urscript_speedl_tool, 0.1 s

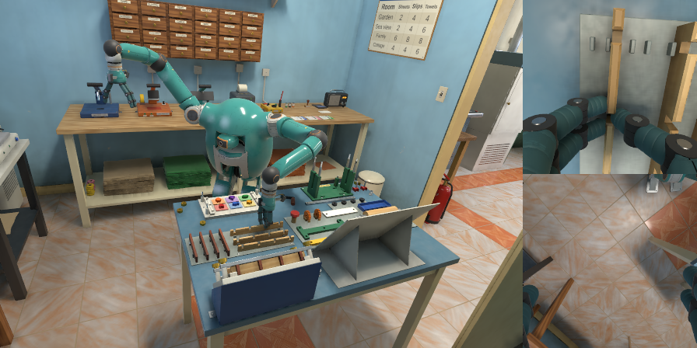R -636 398 1418, 0 100 0, 97 0 -24, 126, tips 0 -75 146, 12 74 147, -12 74 147. L 86 769 1053, -1 100 -1, 38 0 -92, 1, tips 0 10 145, 12 -9 146, -12 -9 147. Base. Camera 805, 4 45 89, 100 -9 0

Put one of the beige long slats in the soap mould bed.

speedl(in_tool([0.000, 0.000, 0.000, 0.00, 0.00, 0.00]), a=5) # right
rq_move(0) # right
set_thumb([0.000, 0.000, 0.000]) # right
set_index([0.000, 0.000, 0.000]) # right
set_middle([0.000, 0.000, 0.000]) # right
speedl(in_tool([0.000, 0.000, -0.109, 0.00, 0.00, 0.00]), a=5) # left
rq_move(254) # left
set_thumb([0.000, 0.000, 0.000]) # left
set_index([0.000, 0.010, 0.002]) # left
set_middle([0.000, 0.010, -0.004]) # left
set_base([0.000, 0.000, 0.00])
